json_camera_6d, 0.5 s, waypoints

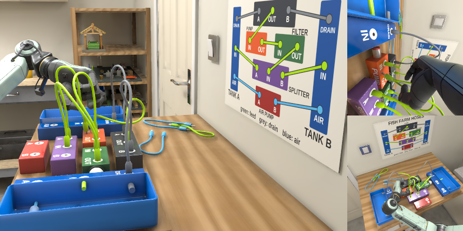R -237 -19 997, 30 70 -65, 95 -13 30, 6, tips 22 39 129, 24 74 131, 8 53 89, -13 48 80. Base. Camera 371, 0 -97 -25
{"arm": {"position": [-0.237, -0.019, 0.997], "rotation": [-0.120, 0.701, 0.703, 0.946, -0.135, 0.295], "gripper": 0.006, "thumb": [0.022, 0.039, 0.129], "index": [0.024, 0.074, 0.131], "middle": [0.008, 0.053, 0.089], "ring": [-0.013, 0.048, 0.080]}, "base": [0.000, 0.000, 0.000]}

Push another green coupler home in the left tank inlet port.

{"arm": {"position": [-0.240, -0.003, 1.006], "rotation": [-0.039, 0.635, 0.772, 0.988, -0.090, 0.123], "gripper": 0.006, "thumb": [0.022, 0.039, 0.129], "index": [0.024, 0.075, 0.130], "middle": [0.008, 0.053, 0.089], "ring": [-0.013, 0.048, 0.079]}, "base": [0.000, 0.000, -0.001]}
